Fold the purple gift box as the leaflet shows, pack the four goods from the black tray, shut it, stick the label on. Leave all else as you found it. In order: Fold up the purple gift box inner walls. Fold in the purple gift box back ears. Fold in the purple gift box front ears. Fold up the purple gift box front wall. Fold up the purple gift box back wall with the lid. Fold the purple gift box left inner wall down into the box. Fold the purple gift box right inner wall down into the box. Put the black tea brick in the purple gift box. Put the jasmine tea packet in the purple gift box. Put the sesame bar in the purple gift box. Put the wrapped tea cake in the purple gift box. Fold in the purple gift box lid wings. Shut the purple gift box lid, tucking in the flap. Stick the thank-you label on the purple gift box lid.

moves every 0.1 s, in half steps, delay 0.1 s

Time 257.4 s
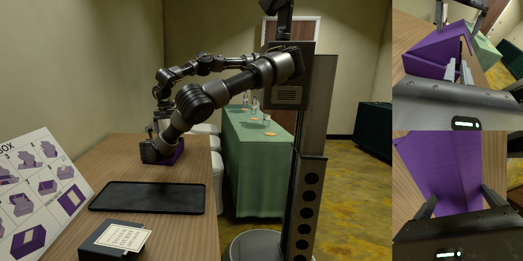C515 R465585556514599497597486481103e509497584 L464589526520520596598488483013e496527439

L500538520
L501534513498500503500
L500520507
L502512501
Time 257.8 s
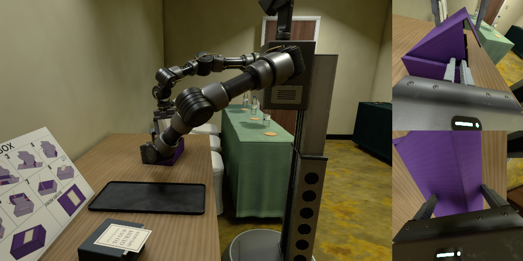C515 R465585556514599497597486481104e509497584 L464596530519524595598501481013e497532443

hold
R499502502
R499502502500500500492
R490506503502500504500
R479514505503502512485
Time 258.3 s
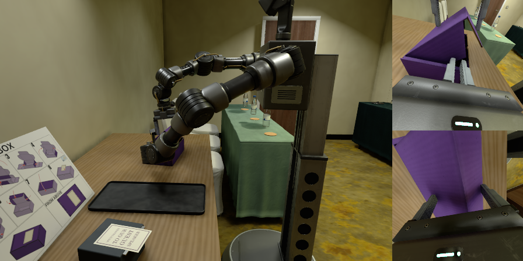C515 R465585556514599497597486481104e509497584 L464596530518523596598501481013e497532444

R478522506504502518500
R481524506505502521497
R484524505505502521500
R488524503504500518500
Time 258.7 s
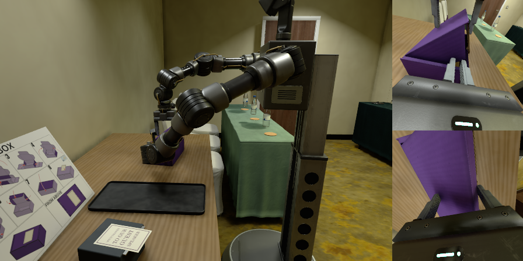C515 R462588556504600500598496480087e509497587 L464596530518523596598501481013e497532444

R492524501503500517500
R492520501502500514500
R494520501501502513500
R497518500502500511497
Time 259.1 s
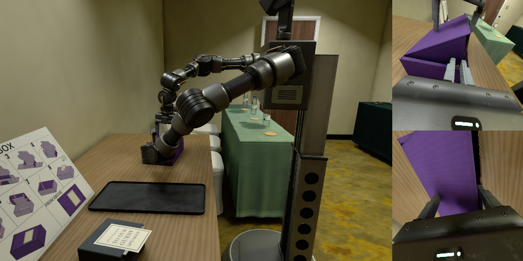C515 R462592557494600502598506480088e508498592 L464596530518523596598501481013e497532444

R500518500501500508500
R503518500501500506500 L498510499
R507518498500500503500
R510518497499500502500
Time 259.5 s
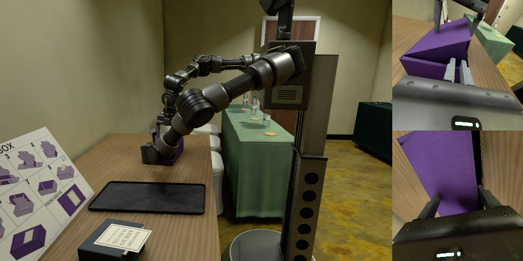C515 R462594557487599503597514480088e508499595 L464596530518523596598501481013e497532444

R508514499500500497507
hold
hold
hold
